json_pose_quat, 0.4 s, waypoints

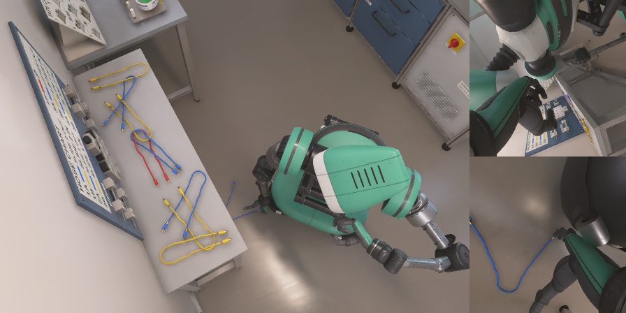R 241 -331 79, 54 -53 -65, -42 50 -76, 96, tips 15 -36 106, 21 129 107, 4 131 108, -12 131 104, -30 124 85. L 385 17 910, 35 -89 -30, 93 37 0, 14, tips 18 -26 106, 17 -68 108, 6 -43 74, -10 -40 66, -21 -39 60. Base. Camera 713 -179 2209, -32 -17 -93, -40 92 -2
{"right": {"position": [0.241, -0.331, 0.079], "rotation": [0.176, -0.324, 0.849, -0.378], "gripper": 0.096, "thumb": [0.015, -0.036, 0.106], "index": [0.021, 0.129, 0.107], "middle": [0.004, 0.131, 0.108], "ring": [-0.012, 0.131, 0.104], "little": [-0.030, 0.124, 0.085]}, "left": {"position": [0.385, 0.017, 0.910], "rotation": [0.490, 0.451, 0.668, -0.333], "gripper": 0.014, "thumb": [0.018, -0.026, 0.106], "index": [0.017, -0.068, 0.108], "middle": [0.006, -0.043, 0.074], "ring": [-0.010, -0.040, 0.066], "little": [-0.021, -0.039, 0.060]}, "base": [0.000, 0.000, 0.000]}

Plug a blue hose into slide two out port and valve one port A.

{"right": {"position": [0.241, -0.330, 0.071], "thumb": [0.014, -0.037, 0.107], "little": [-0.031, 0.125, 0.082]}, "left": {"little": [-0.021, -0.039, 0.059]}}
